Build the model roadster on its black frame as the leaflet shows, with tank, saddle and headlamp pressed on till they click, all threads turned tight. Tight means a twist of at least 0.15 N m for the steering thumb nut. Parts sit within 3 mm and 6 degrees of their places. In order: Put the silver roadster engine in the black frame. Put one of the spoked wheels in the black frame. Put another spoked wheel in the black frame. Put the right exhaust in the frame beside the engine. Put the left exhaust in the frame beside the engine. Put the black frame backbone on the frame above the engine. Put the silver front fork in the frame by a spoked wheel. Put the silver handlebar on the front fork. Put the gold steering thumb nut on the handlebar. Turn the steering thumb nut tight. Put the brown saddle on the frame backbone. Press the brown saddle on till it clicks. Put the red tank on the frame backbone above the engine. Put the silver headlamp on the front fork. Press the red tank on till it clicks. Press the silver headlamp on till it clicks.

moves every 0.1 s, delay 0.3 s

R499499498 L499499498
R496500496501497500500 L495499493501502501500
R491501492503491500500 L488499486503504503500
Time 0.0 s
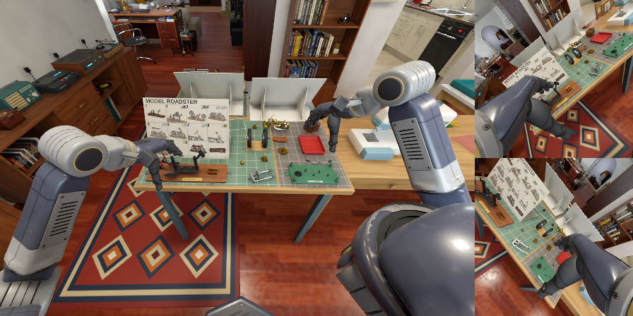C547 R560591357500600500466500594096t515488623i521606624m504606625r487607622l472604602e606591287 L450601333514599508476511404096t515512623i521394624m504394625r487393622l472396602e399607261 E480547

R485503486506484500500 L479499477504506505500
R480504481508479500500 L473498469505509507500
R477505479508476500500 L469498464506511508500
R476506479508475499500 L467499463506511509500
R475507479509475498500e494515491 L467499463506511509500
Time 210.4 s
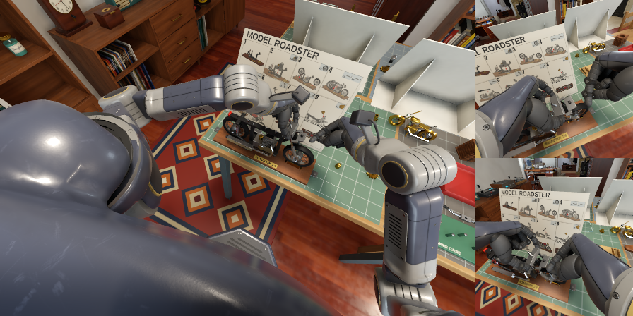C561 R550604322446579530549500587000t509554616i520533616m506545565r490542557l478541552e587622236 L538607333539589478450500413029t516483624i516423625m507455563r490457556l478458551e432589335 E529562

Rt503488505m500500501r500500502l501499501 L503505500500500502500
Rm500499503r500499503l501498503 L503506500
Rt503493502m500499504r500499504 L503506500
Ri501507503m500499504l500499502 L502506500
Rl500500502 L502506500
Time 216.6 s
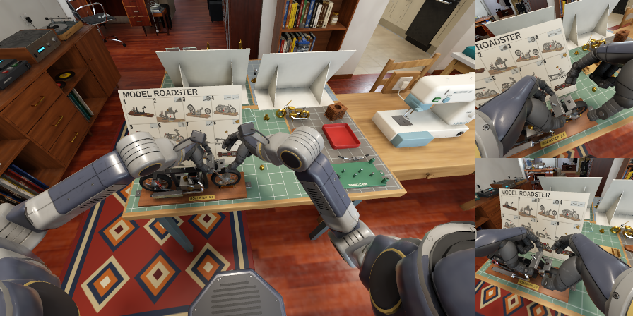C552 R491607333438579495492500600057t515513624i524584625m506585625r490540566l478539559e570625283 L477614335544590503508499400035t516487624i516419625m507455563r490457556l478458551e388594279 E495552

R525506508501500496500t500508500i500488500m500488500 L492484501m500500506r501503504l501502503
R537509512501500495500t500503499i500498499m500498499l501500500 L490479501501500500500r501502504l501502503e490484497
R546511515501500493500t501517495i499492498m500492497r500500498l501500498 L487477500502501501500t500499500i500501500m500499502l501500502e488482494
R550512516500500492500t500501500i500499500m500499500r500499500l501500500 L479479498505505505500r500500502l500500502
R551511515500500492500t501514496i499491498m500491498r500500498l500500499 L471483496508509509500m499500501r499499501
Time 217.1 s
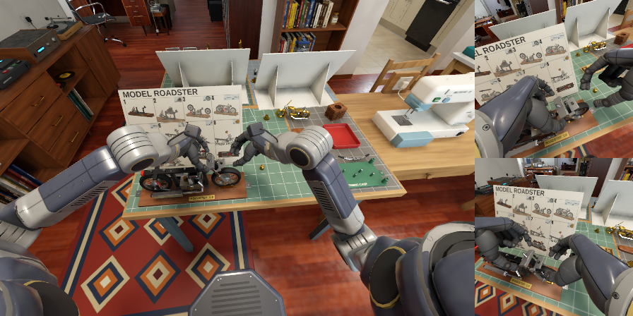C552 R502609336442582496492500600027t515526624i524567625m506568625r490540566l478539559e573626279 L473607335544590504508500400038t515490624i515417625m507456573r490460563l478461556e386590278 E495552

R550511515501500492500t499494502i500501501m500500502r500500501l500500501e513500484 L466490495512513512500r499499501l500500502
R550512516501500492500t500505499i500497500m500497500r500501500e513499485 L463497494515516514500
R550512516501500492500t499491503i501504502m500503502r500500501e512499487 L463501493515517516500r500500501
R551511516501500492500l500500501e512498489 L463502493513517517500
R551511516501501492500e511497490 L463501494512517518500
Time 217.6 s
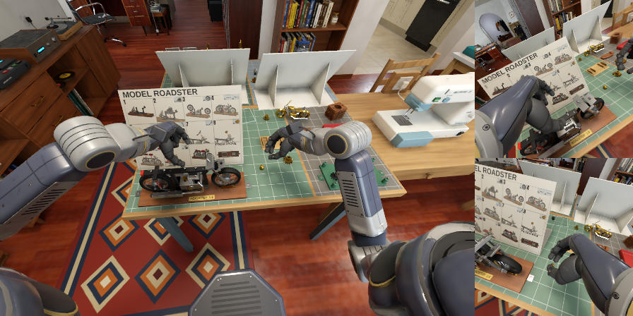C552 R527614343454588497492499600014t515535622i523563624m506563624r490540565l479539559e578626273 L459599333531594512491516402038t515489624i515417625m506456574r490460566l478461559e378585268 E495552

R551512516501501492500i500501500e511496490 L464501495512517519500
R551512516501500493500e512496491 L465502495510517519500
R551512516501500493500e512495492 L467502495509515518500
R550512516501500492500 L474502496507512514500
R551512516501501492500 L482502498504508510500
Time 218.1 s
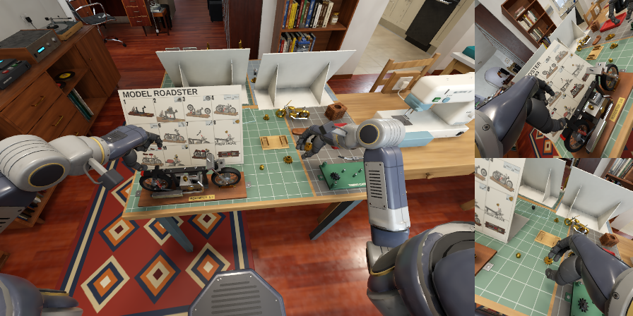C552 R559621352468595499492498600023t515528625i524565626m506565625r490540566l479539560e587622270 L435599329503595532449529419038t515489624i515417625m506456574r490460566l478461559e372581238 E495552

R551512516501501492500 L491501501501504505500
R551512516501500492500 L497501502500501502500
R551512516501500492500e513491495
R550512516501501492500e513490495
R550512515501501492500e512490497
